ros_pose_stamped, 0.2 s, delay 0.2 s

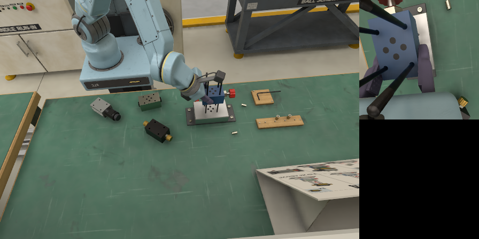R 446 425 121, 0 61 -79, 100 0 0, 46. Base. Camera 873 330 654, -56 -1 -83, 6 100 -5
pose: {position: {x: 0.4465, y: 0.4249, z: 0.1208}, orientation: {x: -0.669, y: -0.669, z: -0.230, w: 0.230}}
gripper: {position: 0.0458}
base: {forward: 0.0000, left: 0.0000, turn_left: 0.000}

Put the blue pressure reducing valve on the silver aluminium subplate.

pose: {position: {x: 0.4456, y: 0.4244, z: 0.0770}, orientation: {x: -0.668, y: -0.667, z: -0.230, w: 0.235}}
gripper: {position: 0.0360}
